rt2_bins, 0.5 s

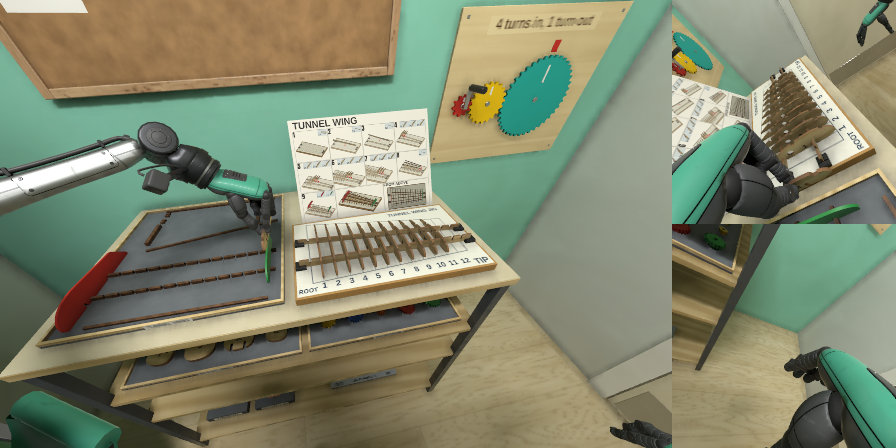R 301 -432 711, 0 0 -100, 100 0 0, 96, tips 15 -12 123, 21 106 124, 4 106 125, -13 107 122, -28 104 102. L 463 278 982, 0 -11 -99, -49 86 -9, 0, tips 15 -38 125, 17 -52 126, 7 -44 65, -10 -42 57, -22 -41 52. Base. Head 15 30. Camera 155 24 1280, 74 23 -63, 26 -96 -4

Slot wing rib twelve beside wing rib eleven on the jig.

0 128 128 128 128 128 128 0 128 128 128 128 128 128 128 128 128 128 128 128 128 128 128 166 42 128 125 133 127 255 128 128 128 128 128 128 128 128 128 128 128 128 128 128 128 128 128 128 128 128
